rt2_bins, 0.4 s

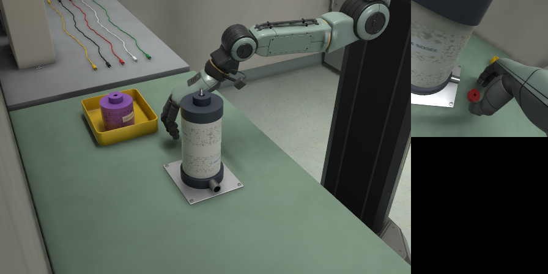R 501 -277 866, 0 0 -100, 71 -70 0, 60, tips 20 16 149, 27 95 150, 5 95 150, -16 96 146. Camera 1242 374 1516, -64 -52 -56, -63 78 0

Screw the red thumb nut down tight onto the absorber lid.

0 128 128 111 128 128 128 153 128 133 128 128 123 128 128 123 128 128 123 128
